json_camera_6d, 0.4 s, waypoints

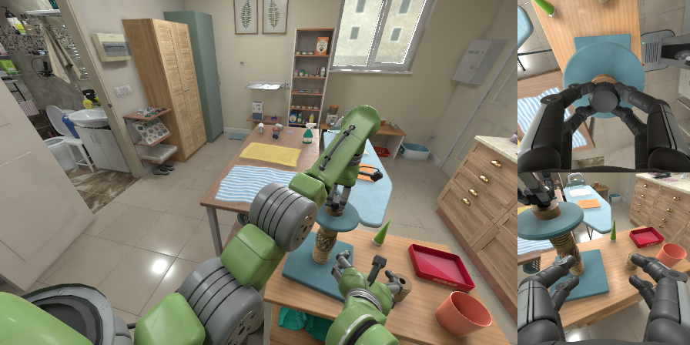R 268 247 485, 50 2 87, 82 32 -48, 80, tips 18 -48 146, 18 48 146, -18 48 146, -18 -48 146. L 247 92 611, 0 83 55, -49 48 -73, 25, tips 19 21 145, 18 -20 145, -18 -15 145, -18 17 146. Camera 748, 0 -83 -56
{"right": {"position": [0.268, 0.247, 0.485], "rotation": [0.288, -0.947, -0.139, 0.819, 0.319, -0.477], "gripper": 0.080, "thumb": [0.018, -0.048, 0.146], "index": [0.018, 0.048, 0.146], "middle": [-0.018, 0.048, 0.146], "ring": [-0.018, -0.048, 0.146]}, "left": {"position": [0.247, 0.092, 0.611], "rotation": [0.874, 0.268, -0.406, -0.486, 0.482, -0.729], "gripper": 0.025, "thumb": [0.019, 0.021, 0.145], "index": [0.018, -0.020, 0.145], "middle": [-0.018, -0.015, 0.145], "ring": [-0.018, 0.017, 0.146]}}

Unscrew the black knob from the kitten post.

{"right": {"position": [0.268, 0.247, 0.485], "rotation": [0.288, -0.947, -0.139, 0.819, 0.319, -0.477], "gripper": 0.081, "thumb": [0.018, -0.048, 0.146], "index": [0.018, 0.048, 0.146], "middle": [-0.018, 0.048, 0.146], "ring": [-0.018, -0.048, 0.146]}, "left": {"position": [0.246, 0.090, 0.607], "rotation": [0.940, -0.190, 0.284, 0.341, 0.519, -0.784], "gripper": 0.010, "thumb": [0.018, -0.009, 0.130], "index": [0.020, 0.023, 0.120], "middle": [-0.016, 0.025, 0.118], "ring": [-0.016, -0.025, 0.118]}}
